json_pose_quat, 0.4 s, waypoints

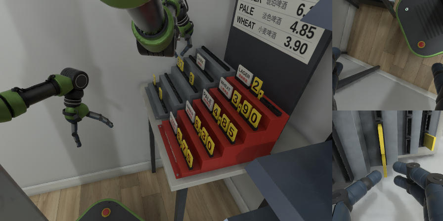R 721 55 184, 3 16 -99, -76 65 8, 16, tips 0 -17 145, 12 16 147, -12 16 146. L 241 165 -28, 14 -44 -89, -83 43 -35, 126, tips 0 75 145, 12 -74 147, -12 -74 147. Base. Camera -70 -391 549, 65 43 -62, 55 -83 1
{"right": {"position": [0.721, 0.055, 0.184], "rotation": [0.047, -0.414, 0.907, 0.065], "gripper": 0.016, "thumb": [0.000, -0.017, 0.145], "index": [0.012, 0.016, 0.147], "middle": [-0.012, 0.016, 0.146]}, "left": {"position": [0.241, 0.165, -0.028], "rotation": [0.049, 0.480, -0.845, 0.233], "gripper": 0.126, "thumb": [0.000, 0.075, 0.145], "index": [0.012, -0.074, 0.147], "middle": [-0.012, -0.074, 0.147]}, "base": [0.000, 0.000, 0.000]}

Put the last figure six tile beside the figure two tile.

{"right": {"position": [0.721, 0.053, 0.170], "thumb": [0.000, -0.016, 0.145], "index": [0.012, 0.015, 0.147], "middle": [-0.012, 0.015, 0.146]}, "left": {"rotation": [0.049, 0.480, -0.845, 0.232]}}
